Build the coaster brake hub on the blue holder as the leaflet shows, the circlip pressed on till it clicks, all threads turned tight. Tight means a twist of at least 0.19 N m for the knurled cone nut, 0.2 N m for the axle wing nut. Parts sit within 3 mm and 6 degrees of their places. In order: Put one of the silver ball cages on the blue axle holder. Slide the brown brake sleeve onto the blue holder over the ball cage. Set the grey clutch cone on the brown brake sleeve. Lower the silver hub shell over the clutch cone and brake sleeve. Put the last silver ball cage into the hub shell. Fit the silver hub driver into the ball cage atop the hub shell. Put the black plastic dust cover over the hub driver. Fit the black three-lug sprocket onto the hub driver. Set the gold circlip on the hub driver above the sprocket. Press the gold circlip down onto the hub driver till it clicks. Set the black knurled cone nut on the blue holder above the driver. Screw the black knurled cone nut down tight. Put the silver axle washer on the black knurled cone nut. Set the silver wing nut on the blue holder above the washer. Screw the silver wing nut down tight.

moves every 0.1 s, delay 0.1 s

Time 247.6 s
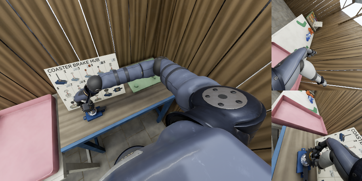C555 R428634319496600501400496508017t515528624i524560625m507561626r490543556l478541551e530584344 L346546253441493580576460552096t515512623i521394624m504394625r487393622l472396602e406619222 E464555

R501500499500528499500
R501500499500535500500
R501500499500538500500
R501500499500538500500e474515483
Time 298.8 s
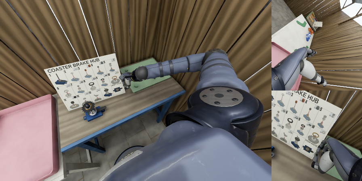C555 R479638355473596488455498589008t519530607i518561609m506545563r490543556l478542551e582571338 L346546253441493580576460552096t515512623i521394624m504394625r487393622l472396602e406619222 E464555

R487500449t500512493i503486492m500500499e483517504
R479498455500500500500t499508495i502490494e472520507
R469496462t499509495i502489494
R459495474t499508495i501490494
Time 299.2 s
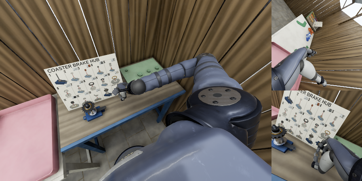C555 R473637334473596488455498589008t518530607i518561609m506545562r490543556l478542551e574578340 L346545253441493580576460552096t515512623i521394624m504394625r487393622l472396602e406619222 E464555

R452493485t499505496i501492496
R449492492e444511506
R450490494e445504504
R452487494500501500500
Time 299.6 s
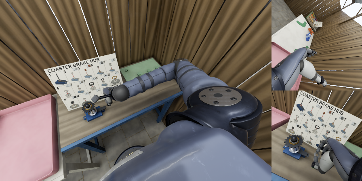C555 R453635326473596488455499589008t518530607i518562609m506545562r490543556l478542551e551586343 L346546253441493580576460552096t515512623i521394624m504394625r487393622l472396602e406619222 E464555

R455486493
R462491489500500500500
R471496487
R481499488e478501495
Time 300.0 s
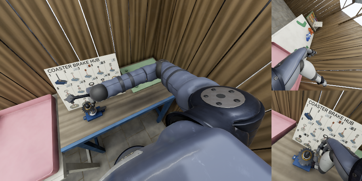C555 R433630322474596488455499590008t518530607i518562609m506545562r490543556l478542551e530587342 L346546253441493580576460552096t515512623i521394624m504394625r487393622l472396602e406619222 E464555

R490501491e486500497
R496501496
hold
hold
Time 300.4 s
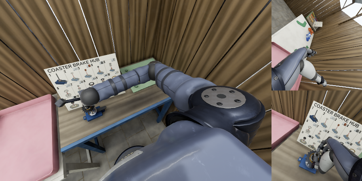C555 R427630319474596488455499590008t518530607i518562609m506545562r490543556l478542551e523588341 L346545253441493580576460552096t515512623i521394624m504394625r487393622l472396602e406619222 E464555

hold
hold
R500502500
R500504500
R500506500
